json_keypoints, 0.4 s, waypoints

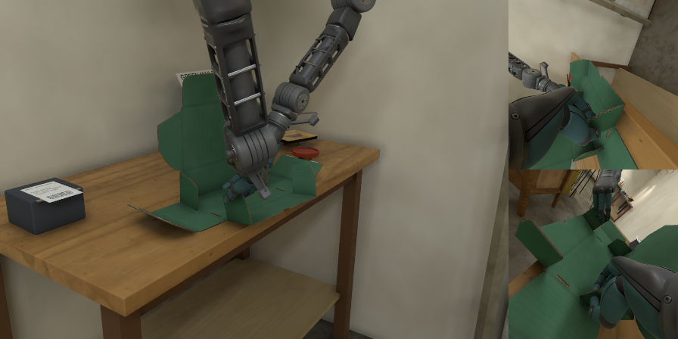R 3 -126 33, 21 -9 -97, 5 100 -8, 0, tips 14 37 108, 19 52 106, 7 46 59, -10 43 56. L -87 123 62, 70 1 -72, 4 100 6, 0, tips 15 -38 124, 21 -53 125, 4 -52 124, -13 -50 122. Base. Camera -665 870 419, 55 -78 -30, -82 -57 1
{"right": {"points": [-22.7, -115.5, 149.6, 2.5, -135.7, 33.6, 3.5, -115.8, 32.1], "thumb": [13.9, 37.0, 107.9], "index": [19.4, 51.5, 105.7], "middle": [6.9, 45.6, 59.0], "ring": [-10.1, 42.9, 55.7]}, "left": {"points": [-171.1, 121.7, 147.8, -86.8, 133.2, 62.5, -87.7, 113.2, 61.3], "thumb": [15.3, -38.3, 123.8], "index": [20.9, -52.7, 125.1], "middle": [4.0, -52.1, 124.4], "ring": [-12.8, -49.9, 122.0]}, "base": [0.0, 0.0, 0.000]}

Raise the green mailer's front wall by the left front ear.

{"right": {"points": [-22.3, -121.1, 136.1, 2.1, -141.4, 19.9, 3.1, -120.6, 18.3], "thumb": [20.7, 61.3, 92.2], "index": [22.3, 38.3, 96.4], "middle": [6.5, 45.6, 62.3], "ring": [-10.1, 43.0, 55.6]}, "left": {"points": [-128.7, 113.6, 161.6, -63.7, 129.8, 61.5, -64.7, 109.4, 59.6], "thumb": [17.4, -54.5, 118.1], "index": [19.9, -42.7, 121.1], "middle": [4.1, -47.9, 122.4], "ring": [-11.8, -45.9, 120.0]}, "base": [0.1, 0.0, 0.000]}
